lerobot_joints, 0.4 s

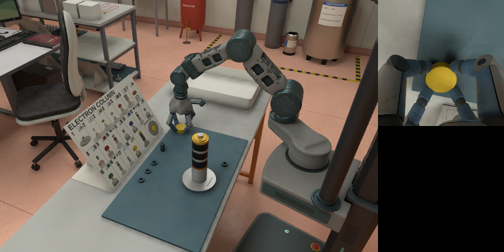R joints 29 -46 40 92 0 49 -57, 620 45 32, 0 0 -100, 28 96 0, 48, tips 0 -33 157, 34 0 157, 0 34 157, -33 0 157. Torso joints 565. Camera -106 949 890, 48 -64 -59, -80 -60 0
{"j1.pos": 29.5, "j2.pos": -46.4, "j3.pos": 39.7, "j4.pos": 91.7, "j5.pos": 0.0, "j6.pos": 48.5, "j7.pos": -56.7, "grip.pos": 30, "thumb_x.pos": 0.0, "thumb_y.pos": -33.1, "thumb_z.pos": 157.1, "index_x.pos": 33.9, "index_y.pos": 0.0, "index_z.pos": 156.8, "middle_x.pos": 0.0, "middle_y.pos": 33.6, "middle_z.pos": 157.4, "ring_x.pos": -32.9, "ring_y.pos": 0.0, "ring_z.pos": 157.2, "t1.pos": 565.1}

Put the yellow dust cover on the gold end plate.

{"j1.pos": 29.4, "j2.pos": -46.3, "j3.pos": 38.8, "j4.pos": 91.6, "j5.pos": 0.0, "j6.pos": 49.5, "j7.pos": -56.7, "grip.pos": 20, "thumb_x.pos": 0.0, "thumb_y.pos": -21.5, "thumb_z.pos": 152.3, "index_x.pos": 16.5, "index_y.pos": 0.0, "index_z.pos": 150.0, "middle_x.pos": 0.0, "middle_y.pos": 15.1, "middle_z.pos": 149.7, "ring_x.pos": -15.4, "ring_y.pos": 0.0, "ring_z.pos": 149.4, "t1.pos": 565.1}
